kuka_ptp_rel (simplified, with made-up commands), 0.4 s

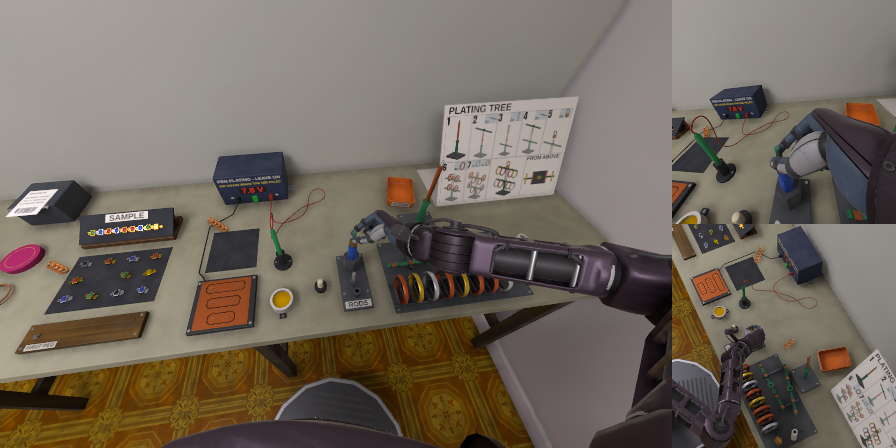R joints 77 52 -100 128 23 -33 122, 438 6 141, -6 76 -64, 100 8 0, 1, tips 13 29 105, 14 48 106, 5 37 63, -8 34 55, -18 33 50. Torso joints 665. Base. Head 7 51. Camera 126 8 560, 63 8 -78, 13 -99 0

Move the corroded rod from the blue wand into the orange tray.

PTP_REL {A1 0.17, A2 -0.51, A3 -0.02, A4 -0.80, A5 0.38, A6 0.29, A7 -0.19}
GRIP(0.2)
SET_thumb({thumb_x 1.0, thumb_y 7.2, thumb_z -2.5})
SET_index({index_x 0.9, index_y -7.5, index_z -3.1})
SET_middle({middle_x 0.0, middle_y -0.1, middle_z -2.2})
SET_ring({ring_x 0.0, ring_y 0.0, ring_z -1.8})
SET_little({little_x 0.6, little_y 0.0, little_z -1.0})
